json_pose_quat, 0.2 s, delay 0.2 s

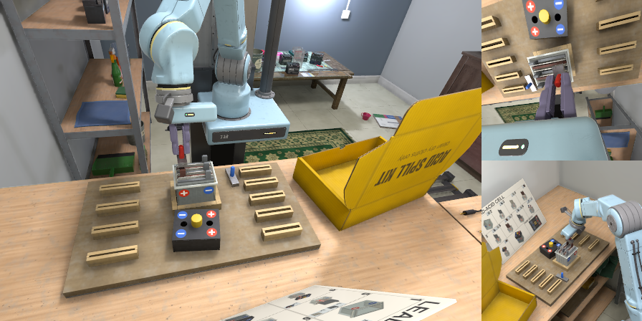R 550 -229 173, 34 0 -94, 0 -100 0, 10. Camera 1003 -245 513, -74 24 -63, 25 97 8
{"arm": {"position": [0.550, -0.229, 0.173], "rotation": [0.000, 0.985, -0.002, 0.174], "gripper": 0.010}}

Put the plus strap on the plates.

{"arm": {"position": [0.550, -0.229, 0.169], "rotation": [0.001, 0.985, -0.006, 0.174], "gripper": 0.000}}
